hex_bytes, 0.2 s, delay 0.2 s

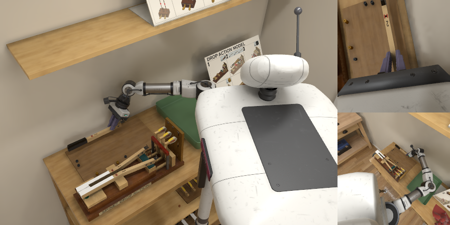R -275 1169 1142, -43 84 -33, -59 0 80, 13. Base. Camera 2093, 1 68 73, 100 -1 0

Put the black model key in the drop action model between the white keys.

899626747800800800FFA800800800
